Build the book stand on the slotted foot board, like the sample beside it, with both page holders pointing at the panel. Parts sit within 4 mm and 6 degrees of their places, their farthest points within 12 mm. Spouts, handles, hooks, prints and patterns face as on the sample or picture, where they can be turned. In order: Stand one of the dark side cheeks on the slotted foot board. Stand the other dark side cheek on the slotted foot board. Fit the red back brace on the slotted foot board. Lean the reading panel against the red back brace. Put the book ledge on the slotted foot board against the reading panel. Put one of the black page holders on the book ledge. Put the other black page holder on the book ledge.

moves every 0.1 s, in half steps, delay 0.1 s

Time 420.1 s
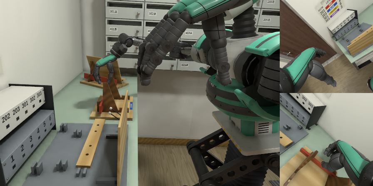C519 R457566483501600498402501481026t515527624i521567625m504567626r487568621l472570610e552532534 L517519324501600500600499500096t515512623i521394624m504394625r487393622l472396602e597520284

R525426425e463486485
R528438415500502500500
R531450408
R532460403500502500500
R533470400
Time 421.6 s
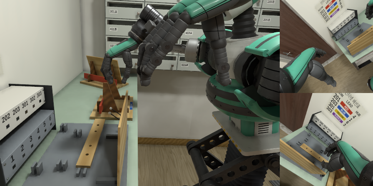C519 R483545405501600500401501487026t515527624i521568625m504567626r487568621l472570610e511523493 L517519324501600499600499500096t515512623i521394624m504394625r487393622l472396602e597520284

R531518408e482476420
R524522429e488494434
R516520454497502501500e495492459
R507512479e500490484
hold
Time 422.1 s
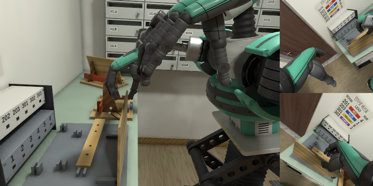C519 R490550386500600499401500489026t515527624i521568625m504567626r487568621l472570610e506517474 L517519324501600500600499500096t515512623i521394624m504394625r487393622l472396602e597520284

hold
hold
R501518503501498498500e501494507
R499540506e502492513
R497556505e501506512
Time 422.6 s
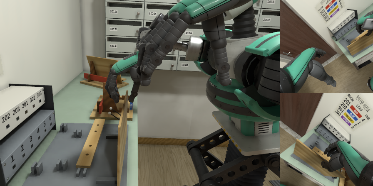C519 R490555387501600500401501488026t515527624i521568625m504567626r487568621l472570610e507516475 L517519324501600500600499500096t515512623i521394624m504394625r487393622l472396602e597520284

R499560502e499520506
R502556501
R500538500
R500520500
hold
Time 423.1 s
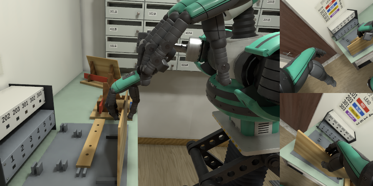C519 R490567387501600499401501488026t515527624i521568625m504567626r487568621l472570610e506521476 L517519324501600500600499500096t515512623i521394624m504394625r487393622l472396602e597520284

hold
Rt500503500i500497500m500496500r500498500l501497500
Rt500506500i500495500m500494500r500496500l500494500
Ri500495500m500494500
Rt500505500i500495500m500494500r500496500l500494499
Rt500504500i500495500m500494500r500496500l500494499
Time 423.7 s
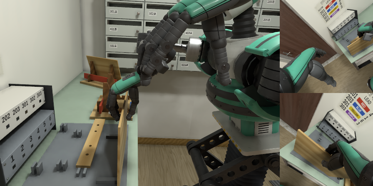C519 R490567387501600499401501488015t515532624i521563625m504561626r487564621l472564610e506521476 L517519324501600500600499500096t515512623i521394624m504394625r487393622l472396602e597520284

Rt500504500i500495500m500494500r500496500l500494500
R500500500t500505500i500495500m500494500r500496500l500495500
Rt500505500i500495500m500494499r500496500l501495500
Rt500501500i500494500m500498499r500496500l501495500
Rt500503499i500499499m500498499r500494500l500495500
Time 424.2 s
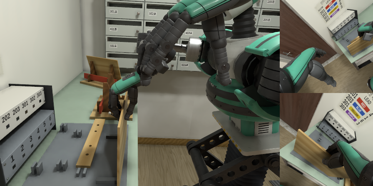C519 R490567387501600499401501488003t515537625i521556626m504554626r487558621l472555609e506521476 L517519324501600500600499500096t515512623i521394624m504394625r487393622l472396602e597520284

Rt501510496i499496498m500497498r500491500l500496500
Rt502518494i499494497m501495498
R500498500t502520492i499490496m501494497
R500490500r501496499
R500482500m500494497
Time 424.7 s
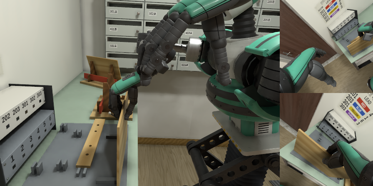C519 R490567387501600499401501488001t515538624i521555625m504553626r486551622l472551609e506521476 L517519324501600500600499500096t515512623i521394624m504394625r487393622l472396602e597520284

R502472501r501496498
R502468501t501518493
R500466500
R500470500
R500480500
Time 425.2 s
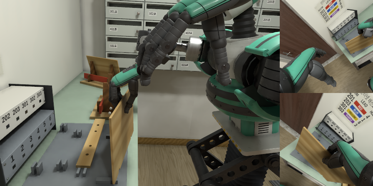C519 R490560387501600499401501488000t516539624i521556626m504553625r487549621l472551609e506518476 L517519324501600500600499500096t515512623i521394624m504394625r487393622l472396602e597520284

hold
R502498501
Rt500518493i500488495r501498499
R501496503
R497484514
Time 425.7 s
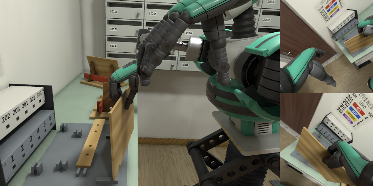C519 R490558387501600499401501488000t516539624i521556625m504553625r487549621l472551609e507517476 L517519324501600500600499500096t515512623i521394624m504394625r487393622l472396602e597520284

R494470528
R487462554501498498500e513484557
R481460578500496496500e521486575
R477462594498496495500e529498593
R476464599498496495500e537500592
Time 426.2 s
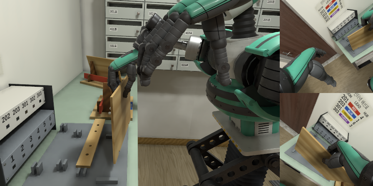C519 R487551398503600500401503487000t516539624i522556625m504553625r488549622l472551609e509515487 L517519324501600500600499500096t515512623i521394624m504394625r487393622l472396602e597520284

R476470599499496493500t499518493i499489496m501495498
R476472599500494491500
R476476600500494491500
R475478602499494493500
R475482602499494493500
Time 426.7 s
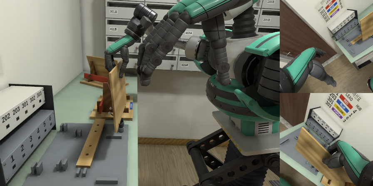C519 R481543424509600498402509482001t516539624i522556626m505553626r488549622l472551609e521517510 L517519324501600500600499500096t515512623i521394624m504394625r487393622l472396602e597520284

R475484602499496493500e556504557
R476486603499496493500
R476488603499494493500
R475494602500494491500
R475498602502496492500
